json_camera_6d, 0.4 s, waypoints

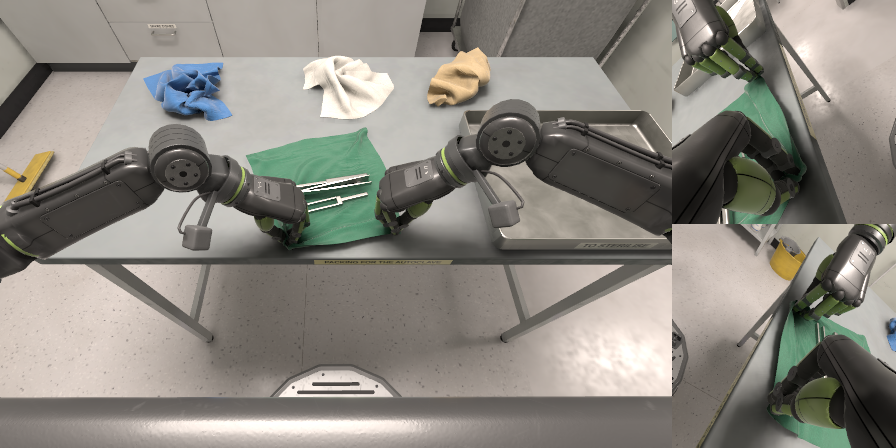R 102 4 551, 0 52 85, -100 -1 0, 0, tips 14 43 125, 22 48 125, 6 50 127, -10 43 56, -22 42 51. L -83 23 562, 1 53 85, -99 12 -7, 0, tips 14 -39 125, 23 -50 125, 4 -50 125, -10 -40 59, -21 -40 53. Base. Head 0 58. Camera 1325, 0 -53 -85
{"right": {"position": [0.102, 0.004, 0.551], "rotation": [-0.007, 0.854, -0.520, -1.000, -0.007, 0.002], "gripper": 0.000, "thumb": [0.014, 0.043, 0.125], "index": [0.022, 0.048, 0.125], "middle": [0.006, 0.050, 0.127], "ring": [-0.010, 0.043, 0.056], "little": [-0.022, 0.042, 0.051]}, "left": {"position": [-0.083, 0.023, 0.562], "rotation": [0.137, 0.841, -0.523, -0.990, 0.121, -0.066], "gripper": 0.000, "thumb": [0.014, -0.039, 0.125], "index": [0.023, -0.050, 0.125], "middle": [0.004, -0.050, 0.125], "ring": [-0.010, -0.040, 0.059], "little": [-0.021, -0.040, 0.053]}, "base": [0.000, 0.000, 0.000], "head": [-0.002, 1.013]}

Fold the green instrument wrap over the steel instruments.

{"right": {"position": [0.101, -0.006, 0.548], "rotation": [-0.013, 0.853, -0.521, -1.000, -0.015, 0.001], "gripper": 0.000, "thumb": [0.019, 0.077, 0.110], "index": [0.019, 0.034, 0.119], "middle": [0.004, 0.034, 0.117], "ring": [-0.010, 0.043, 0.056], "little": [-0.021, 0.041, 0.051]}, "left": {"position": [-0.085, 0.010, 0.552], "rotation": [0.134, 0.843, -0.522, -0.991, 0.118, -0.064], "gripper": 0.000, "thumb": [0.019, -0.067, 0.110], "index": [0.020, -0.036, 0.119], "middle": [0.005, -0.037, 0.117], "ring": [-0.010, -0.041, 0.057], "little": [-0.022, -0.042, 0.051]}, "base": [0.001, 0.000, 0.000], "head": [-0.002, 1.012]}
